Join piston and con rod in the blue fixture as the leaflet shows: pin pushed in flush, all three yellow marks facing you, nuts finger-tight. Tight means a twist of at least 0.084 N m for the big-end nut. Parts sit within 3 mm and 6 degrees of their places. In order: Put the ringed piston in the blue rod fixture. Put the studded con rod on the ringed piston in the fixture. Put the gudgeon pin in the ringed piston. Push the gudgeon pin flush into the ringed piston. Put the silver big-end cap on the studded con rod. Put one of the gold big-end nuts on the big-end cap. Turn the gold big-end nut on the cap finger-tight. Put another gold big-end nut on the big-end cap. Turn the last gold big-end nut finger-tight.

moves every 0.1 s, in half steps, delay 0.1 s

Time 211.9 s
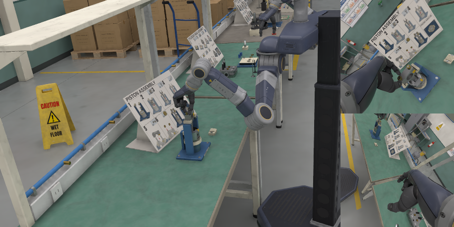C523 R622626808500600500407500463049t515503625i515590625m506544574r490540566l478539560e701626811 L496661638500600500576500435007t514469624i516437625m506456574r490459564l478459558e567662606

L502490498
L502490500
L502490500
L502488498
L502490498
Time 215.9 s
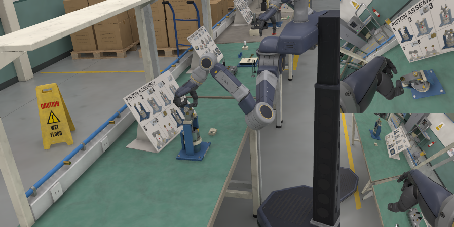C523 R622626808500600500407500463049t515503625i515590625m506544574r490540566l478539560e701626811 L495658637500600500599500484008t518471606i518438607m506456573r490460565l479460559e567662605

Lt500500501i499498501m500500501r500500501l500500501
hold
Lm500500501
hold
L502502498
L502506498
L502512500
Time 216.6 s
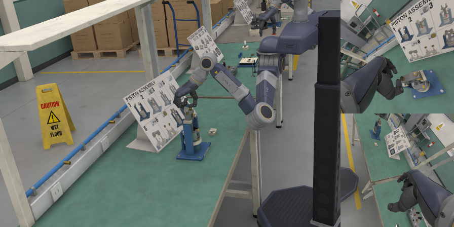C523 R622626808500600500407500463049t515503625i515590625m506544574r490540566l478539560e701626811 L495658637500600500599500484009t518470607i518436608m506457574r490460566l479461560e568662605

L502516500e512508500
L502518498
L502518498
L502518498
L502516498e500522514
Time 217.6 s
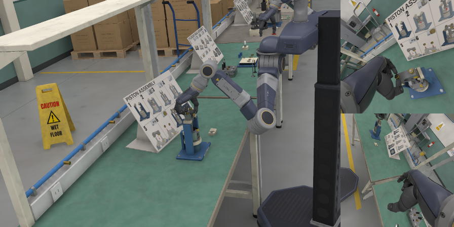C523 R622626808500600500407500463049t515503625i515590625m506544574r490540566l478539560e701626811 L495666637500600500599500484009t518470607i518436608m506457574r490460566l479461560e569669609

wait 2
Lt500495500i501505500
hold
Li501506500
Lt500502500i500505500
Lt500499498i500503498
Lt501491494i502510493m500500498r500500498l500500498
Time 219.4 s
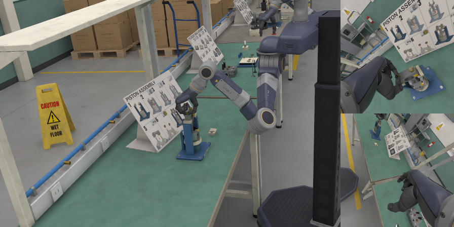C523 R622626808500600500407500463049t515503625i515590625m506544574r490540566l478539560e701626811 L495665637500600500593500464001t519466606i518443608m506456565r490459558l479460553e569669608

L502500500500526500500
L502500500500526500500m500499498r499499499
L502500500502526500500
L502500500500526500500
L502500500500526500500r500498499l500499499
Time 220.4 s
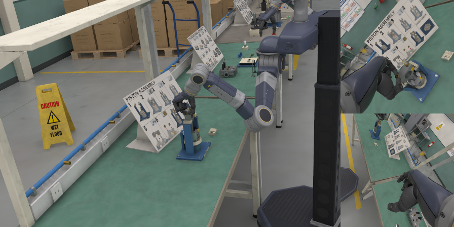C523 R622626808500600500407500463049t515503625i515590625m506544574r490540566l478539560e701626811 L495665638500600500568500427002t520466607i518442608m506455562r490457556l478458550e566665608

L504502501500526500500
L504502501500526500500
L504502501500522500500t499489495i502511494
Lt499500500i500501500
Lt500502500i500499500
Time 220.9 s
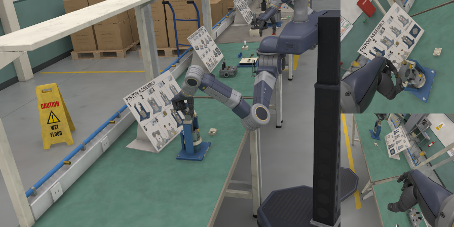C523 R622626808500600500407500463049t515503625i515590625m506544574r490540566l478539560e701626811 L495665638499600500551501414003t521467607i518442609m506455562r490457556l478458550e563663608

Lt500503501i500497500
Lt500504500i500496500
Lt499504500i499493500m500501503r500501502l500501501
Lt498504499i499494499m500501507r500504504l501502505
Lt497502499i499495499m500502507r500501505l500502504
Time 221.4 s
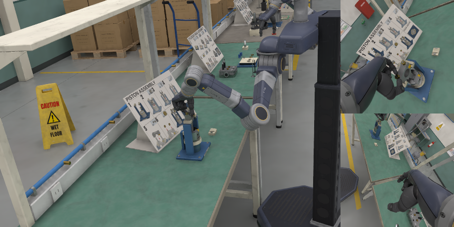C523 R622626808500600500407500463049t515503625i515590625m506544574r490540566l478539560e701626811 L495666638500600500551500414010t520471607i518437608m506456564r490458557l478459551e563663608

L500496498t498499500m500500506r500501503l501502505
L502492498i500501500m500500505r500499504l501501504
L502488498l501501504
L502484500t500499500r500499503l500500502
L502482500i500501500m500500501r500500502l500500502
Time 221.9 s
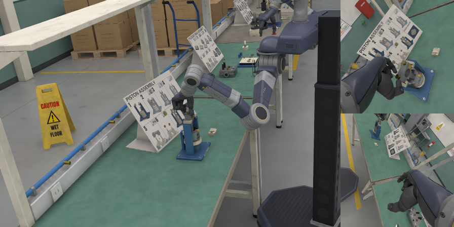C523 R622626808500600500407500463049t515503625i515590625m506544574r490540566l478539560e701626811 L495664638500600500551500414010t518471607i517435608m506457573r490459563l479461558e562662608

L502486498
L502490498r500501501
Lr500501501
hold
hold
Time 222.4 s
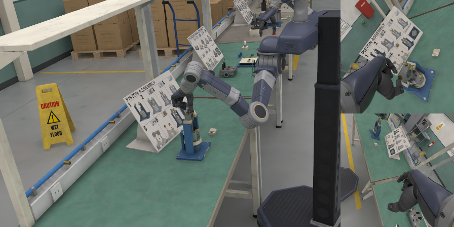C523 R622626808500600500407500463049t515503625i515590625m506544574r490540566l478539560e701626811 L495662638500600500551500414009t518471606i518435608m506457574r490460566l479461560e562661607

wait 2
L504500502500492500500i500501500e507498495
L505500507500484500500
L509498511500472500500
L510498515500462500500
L512498520500452500500
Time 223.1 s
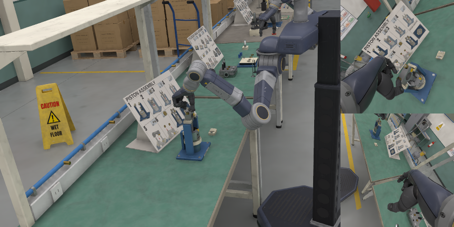C523 R622626808500600500407500463049t515503625i515590625m506544574r490540566l478539560e701626811 L496662641500600500570500429009t518471606i518436608m506457574r490460566l479461560e565663607

R502500500 L511500524500446500500
L511500524500444500500
L513498524500444500500e508508501
L512498520500450500500
L510498517500456500500
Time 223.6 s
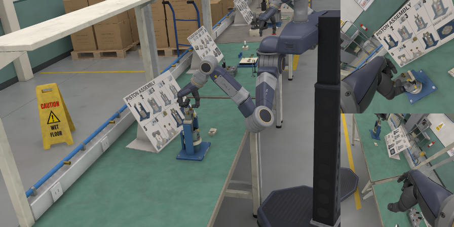C523 R622626808500600500407500463049t515503625i515590625m506544574r490540566l478539560e701626811 L499661647500600500596500471009t518471606i518436608m506457574r490460566l479461560e567666608

L508500513502468500500
L505500509502478500500
L504504502
L502508500
L502512498498500500500
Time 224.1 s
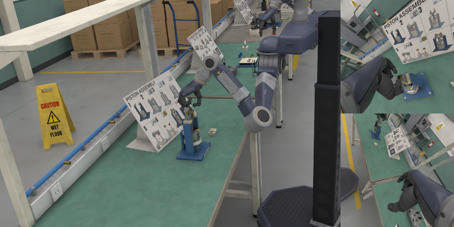C523 R622626808500600500407500463049t515503625i515590625m506544574r490540566l478539560e701626811 L500663649500600500599500485009t518471606i518436608m506457574r490460566l479461560e566667609

L502514498
L502514498
L502510500
hold
hold
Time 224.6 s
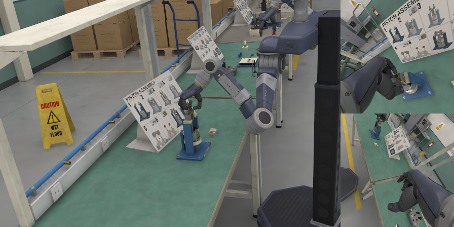C523 R622626808500600500407500463049t515503625i515590625m506544574r490540566l478539560e701626811 L500666649500600500599500485009t518471606i518436608m506457574r490460566l479461560e568670610

L502500498
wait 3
Lt500495500i501505500
hold
Li501505500
Li500505500
Lt500501500i499500500
Lt501496496i501506496m500500499r500500499l500500499
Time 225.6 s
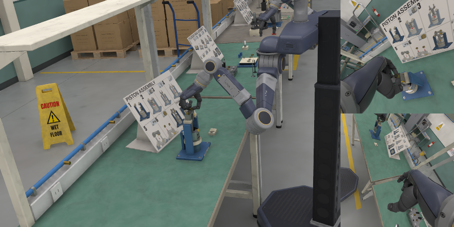C523 R622626808500600500407500463049t515503625i515590625m506544574r490540566l478539560e701626811 L500666649500600500599500485003t518467607i518441608m506457574r490460566l479461560e568670610

Lt502487492i503513492m500500497r500500497l501500497
Lt502482489i504518488
Lm500500497r500500497l501499497
L502498500t501482490i501519488m500500497r500500497l501500497
L502498498500506500500i503519488m500500497l501500498
L500498498500516500500m500500497r500500497l500500498
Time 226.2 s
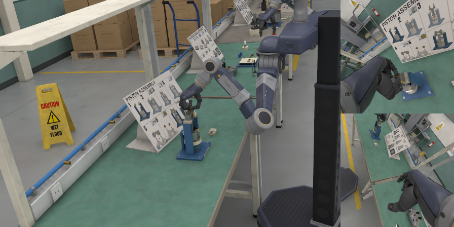C523 R622626808500600500407500463049t515503625i515590625m506544574r490540566l478539560e701626811 L500666649500600500599500483001t518465606i519442608m506457568r490460561l479461555e568670610

L500500498500524500500m500500497l500500498e507498495
L500500498502526500500
L502500498500526500500t502481489i504519487m500500497r500499498l500499498
L502500498500526500500
L502500498500526500500
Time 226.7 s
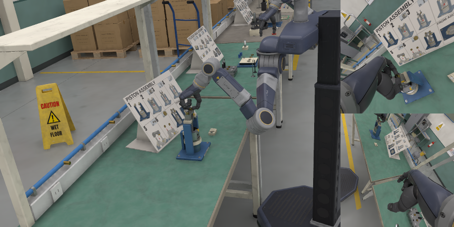C523 R622626808500600500407500463049t515503625i515590625m506544574r490540566l478539560e701626811 L500665649500600500593500463001t519465606i518442608m506457564r490459558l479460553e569669609

L502500498500526500500m500499499r499499499l500499499
L502500498500526500500
L502500500500526500500
L502500500502526500500i504520486m500499499r500499499l500499499
L502500500502526500500e499494496
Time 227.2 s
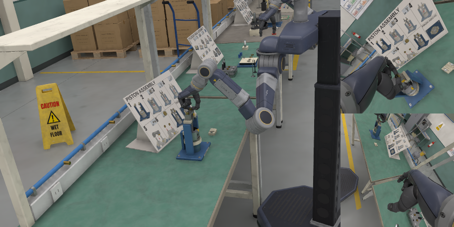C523 R622626808500600500407500463049t515503625i515590625m506544574r490540566l478539560e701626811 L499665649500600500582500442002t520465606i518441608m506456563r490458557l478459551e568669609

L502500500500526500500
L504500501500528500500
L504500501500528500500
L504500501500526500500t498481488i504520485r500499500
L504500501500526500500
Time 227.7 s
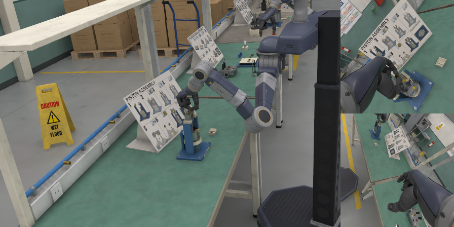C523 R622626808500600500407500463049t515503625i515590625m506544574r490540566l478539560e701626811 L499665649500600500565500424002t522466606i519441609m506455562r490458556l478458551e566666609

L504502501500526500500
L504500501500522500500t498490495i502512493
Lt501500500i500500501r500501500
Lt500502500i500499500
Lt500503500i500497500
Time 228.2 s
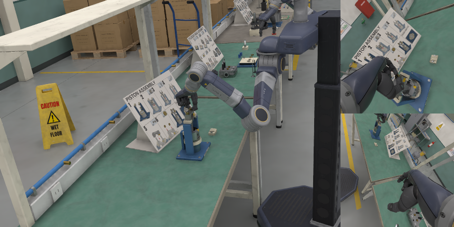C523 R622626808500600500407500463049t515503625i515590625m506544574r490540566l478539560e701626811 L499665649500600500552500415003t522466607i518441609m506455562r490457556l478458551e564665609

Lt500505501i500496500
Lt500504500i500496500
Lt500502500
Li499497500
hold
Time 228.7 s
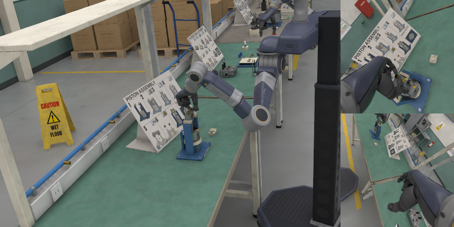C523 R622626808500600500407500463049t515503625i515590625m506544574r490540566l478539560e701626811 L500665649500600500552500415010t522471607i518436609m506455562r490458556l478458551e564665609

L502494498
L502488498i501500500
L502484500t498500500m500501504r500501502l500501501
L502484500t497500500m500501506r500501506l501502505
L500486498i500501499m500500506r500501506l500502504
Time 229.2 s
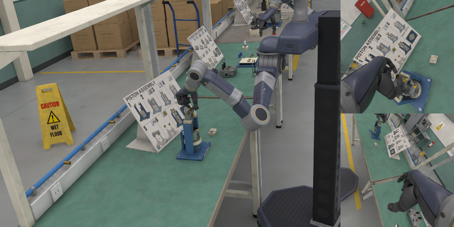C523 R622626808500600500407500463049t515503625i515590625m506544574r490540566l478539560e701626811 L500663649500600500552500415010t521471607i518435609m506456564r490459557l478459551e563664608

L500490498t498500500m500500506r500501503l500500504
Lm500500506r500500502l500501504
L502498500t499500500r500500502l501501504
Lr500499503
Lr500500502
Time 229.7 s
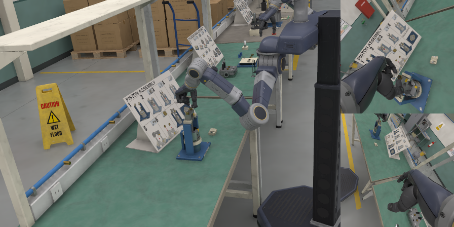C523 R622626808500600500407500463049t515503625i515590625m506544574r490540566l478539560e701626811 L499662649500600500552500415010t518471607i518435608m506456573r490459563l478461559e562663608

Lr500500502
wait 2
L505486495500502500500m500500501e501486492
L508470487
L514454472500504500500
L521440458500504500500t499504500i499496500
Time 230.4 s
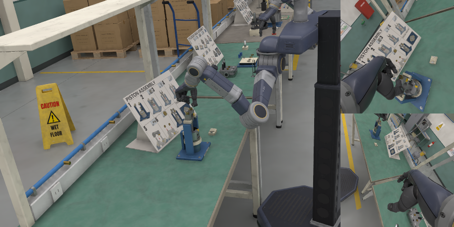C523 R622626808500600500407500463049t515503625i515590625m506544574r490540566l478539560e701626811 L501656646500600500550500414010t518471607i518435608m506456574r490459566l479461559e562659606

L527426445500504500500t498512501i498488500r500501500
L532422436500504500500t497515507i497482508
L532428436500504500500t497514507e516440472
L529438443500504500500e526436469
L522454456t500505502e530444474
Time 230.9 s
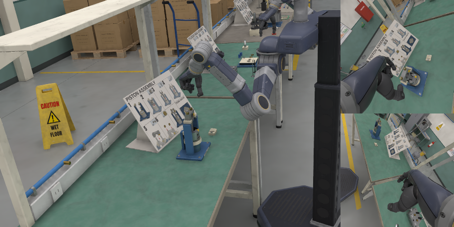C523 R622626808500600500407500463049t515503625i515590625m506544574r490540566l478539560e701626811 L507638632500600500547500412035t515487613i515417615m506456574r490460566l479461559e565644599

L514468472e522460483
L508484487e511476491
hold
hold
hold
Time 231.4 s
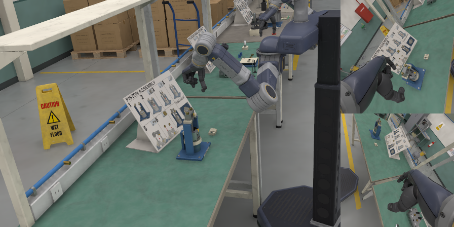C523 R622626808500600500407500463049t515503625i515590625m506544574r490540566l478539560e701626811 L510633627500600500547500412039t515490615i515416616m506456574r490460566l479461559e568638597

hold
hold
hold
hold
L502498498
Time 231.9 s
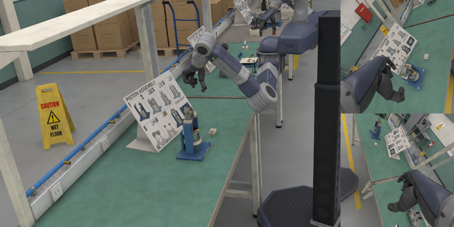C523 R622626808500600500407500463049t515503625i515590625m506544574r490540566l478539560e701626811 L510633627500600500547500412039t515490615i515416616m506456574r490460566l479461559e568638597

hold
hold
hold
hold
hold
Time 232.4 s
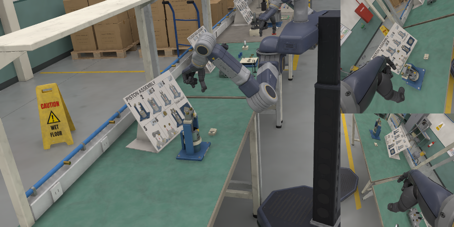C523 R622626808500600500407500463049t515503625i515590625m506544574r490540566l478539560e701626811 L510633626500600500547500412039t515490615i515416616m506456574r490460566l479461559e568638597

done
